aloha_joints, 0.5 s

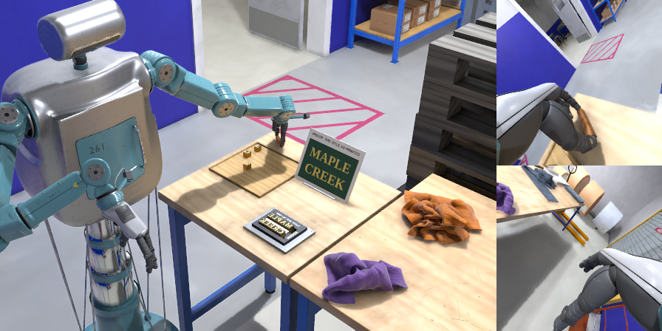R joints 60 42 -58 126 39 -97 65, 449 -165 279, 0 0 -100, 100 0 0, 96, tips 15 -12 123, 21 106 124, 4 106 125. L joints 5 48 60 30 -18 -69 88, 35 800 24, 0 0 -100, 87 -50 0, 38, tips 15 -10 124, 15 -83 125, 6 -44 74. Torso joints 451. Base. Camera 1453 -781 1274, -60 59 -54, 71 71 -1
[0.085, 0.830, 1.043, 0.518, -0.322, -1.211, 1.534, 0.40, 0.015, -0.010, 0.124, 0.015, -0.083, 0.125, 0.006, -0.044, 0.074, 1.040, 0.738, -1.012, 2.193, 0.685, -1.689, 1.139, 1.00, 0.015, -0.012, 0.123, 0.021, 0.106, 0.124, 0.004, 0.106, 0.125, 0.451, 0.000, 0.000, 0.000]

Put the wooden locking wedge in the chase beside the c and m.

[0.046, 0.800, 1.070, 0.637, -0.306, -1.286, 1.501, 0.23, 0.016, -0.024, 0.123, 0.016, -0.069, 0.124, 0.006, -0.044, 0.068, 1.040, 0.739, -1.011, 2.194, 0.685, -1.689, 1.139, 1.00, 0.015, -0.012, 0.123, 0.021, 0.106, 0.124, 0.004, 0.106, 0.125, 0.451, 0.000, 0.000, 0.000]
